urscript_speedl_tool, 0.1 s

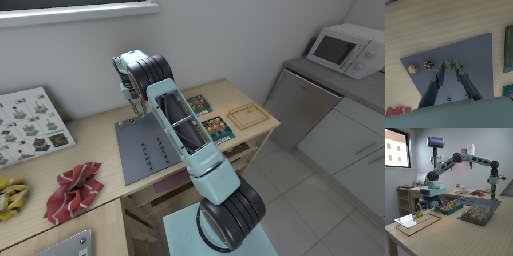R -296 555 609, 1 100 2, 90 -1 44, 27. Base. Camera 627, 0 75 66, 100 0 0

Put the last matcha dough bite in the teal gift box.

speedl(in_tool([-0.178, 0.188, -0.052, 0.00, 0.00, 0.00]), a=5)
rq_move(207)
set_base([0.000, 0.000, 0.00])
